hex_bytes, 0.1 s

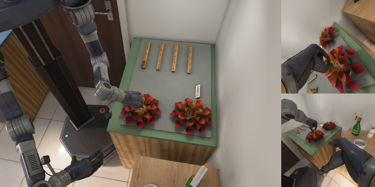R -275 892 289, -4 72 70, 98 -10 16, 96, tips 15 -12 123, 21 106 124, 4 106 125, -13 107 122, -28 104 102. L -59 933 556, 15 94 31, -98 10 18, 5, tips 15 -33 124, 15 -60 126, 6 -45 63, -11 -42 56, -22 -42 51. Base. Camera 1066, -4 83 56, 100 5 0

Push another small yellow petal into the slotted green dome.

8008008008008008000008008008008008008008008008008008008008008008007FB7FA82F7F77FC81CFFF800800800800800800800800800800800800800800800800800800
